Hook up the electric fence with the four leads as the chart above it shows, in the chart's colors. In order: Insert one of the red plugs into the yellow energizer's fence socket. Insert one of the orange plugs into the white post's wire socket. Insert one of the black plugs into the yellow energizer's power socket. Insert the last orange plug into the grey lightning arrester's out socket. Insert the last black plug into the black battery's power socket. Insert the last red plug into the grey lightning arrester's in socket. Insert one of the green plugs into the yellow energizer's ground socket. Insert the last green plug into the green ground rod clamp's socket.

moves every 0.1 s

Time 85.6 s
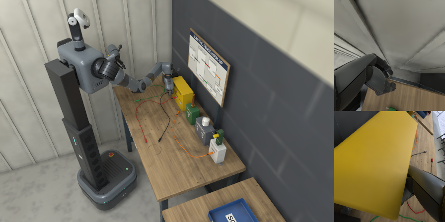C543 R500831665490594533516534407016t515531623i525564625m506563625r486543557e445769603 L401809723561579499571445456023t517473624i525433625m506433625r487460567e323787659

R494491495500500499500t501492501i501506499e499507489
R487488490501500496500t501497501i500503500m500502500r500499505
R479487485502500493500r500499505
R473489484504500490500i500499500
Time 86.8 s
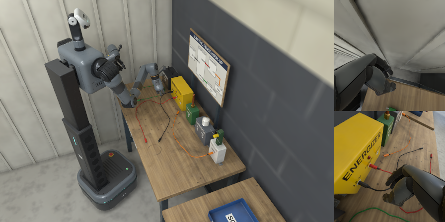C543 R484823656511591541524537410024t517527624i525567625m506567624r487540567e431784582 L401809723561579499571445456023t517473624i525433625m506433625r487460567e323787659

R500500499500500499500
R502501495499498496500
R505502489497495493500
R508503483495493489500
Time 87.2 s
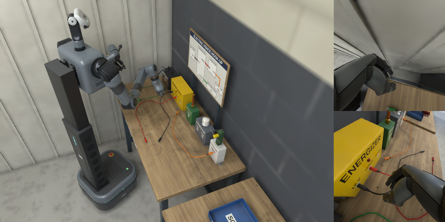C543 R485823653516591538531532411024t517527624i525567625m506567624r487540567e431784580 L401809723561579499571445456023t517473624i525433625m506433625r487460567e323787659

R510504479494492486500
R511504476493491485500e498503474
R511503475493490485500
R512502474493489486500
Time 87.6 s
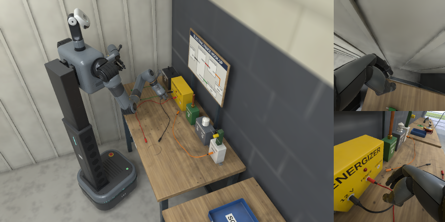C543 R491824643531589532549514414024t517527624i525567625m506567624r487540567e431785568 L401809723561579499571445456023t517473624i525433625m506433625r487460567e323787659

R514502473492488488500
R516501471491487490500
R516501469491486491500
R516500469490486492500e512486462
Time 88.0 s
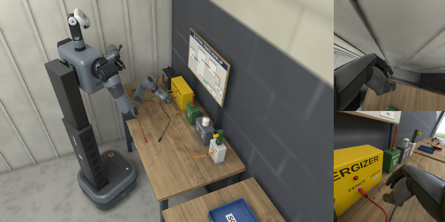C543 R497825630538588527566495425024t517527624i525567625m506567624r487540567e434783553 L401809723561579499571445456023t517473624i525433625m506433625r487460567e323787659

R516501469490485493500e513483462
R517503468490485494500e511481463
R517505468490485495500e510479464
R518509468489485496500e510477467
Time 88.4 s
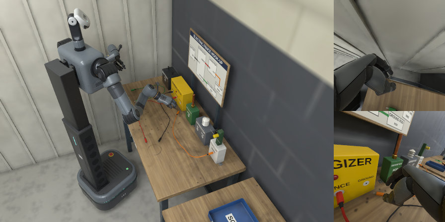C543 R505826616539589522580478444024t517527624i525567625m506567624r487540567e439774537 L401809723561579499571445456023t517473624i525433625m506433625r487460567e323787659

R517512469490485497500e509476470
R513510475492488498500
R509507482495492499500
R505504491497496500500
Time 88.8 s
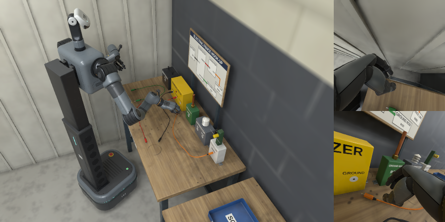C543 R510831605538590519587472460024t517527624i525567625m506567624r487540567e442766527 L401809723561579499571445456023t517473624i525433625m506433625r487460567e323787659

hold
hold
hold
R503503506498500504500
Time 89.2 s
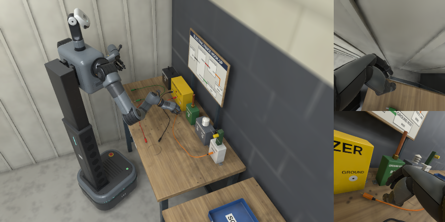C543 R510831606537591518588472461024t517527624i525567625m506567624r487540567e443766526 L401809723561579499571445456023t517473624i525433625m506433625r487460567e323787659

R506507512496500510500
R508508517495500513500
R509509518494499514500
R509512517494499515500
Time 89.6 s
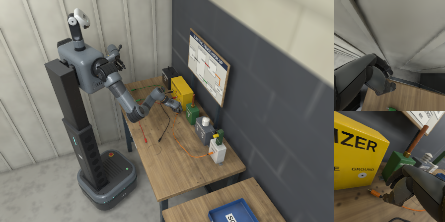C543 R513835612519598511592486463024t517527624i525567625m506567624r487540567e447768534 L401809723561579499571445456023t517473624i525433625m506433625r487460567e323787659

R508514515494500515500
R506516512495500514500e513503525
R504518509496499512500e511502521
R502515505497499507500e505502514
